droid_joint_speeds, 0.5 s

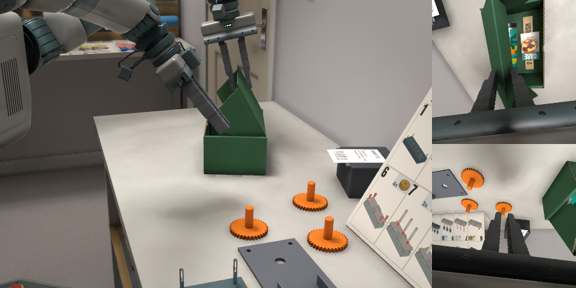R joints 123 21 -111 115 -105 63 87, 644 -8 174, 59 14 -79, -23 97 0, 12. L joints 124 45 -111 106 101 -83 -20, 619 275 183, 22 5 -97, -95 -23 -22, 27. Torso joints 529. Base. Camera 888 -934 501, -25 90 -36, 96 27 1

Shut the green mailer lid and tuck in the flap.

[0.00, 0.00, 0.00, 0.00, -0.01, 0.00, 0.00, 0.90, 0.05, 0.10, -0.05, 0.50, -0.46, 0.13, 0.45, 0.47, 0.000, 0.000, 0.000, 0.000]
